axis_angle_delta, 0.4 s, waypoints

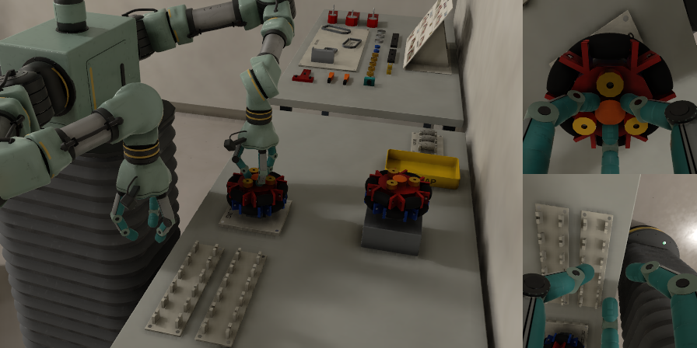R 343 -298 1019, 0 0 -100, -95 30 0, 39, tips 0 -27 147, 24 13 147, -24 14 146. L 419 97 930, 0 0 -100, -100 -5 0, 25, tips 0 20 145, 18 -10 145, -18 -10 145. Base. Camera 804 -1086 1651, -26 83 -50, 95 32 2

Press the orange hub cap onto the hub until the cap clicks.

right position: 0.0 0.0 0.0; rotation: -0.96 -0.27 -0.01 0.1; gripper: 3.8; index: 0.0 0.0 0.0; middle: 0.0 0.0 0.0
left position: 0.0 -0.1 0.2; gripper: 2.2; thumb: 0.0 0.1 0.0; index: 0.0 -0.1 0.0; middle: 0.0 -0.1 0.0
base: 0.0 0.0 0.0
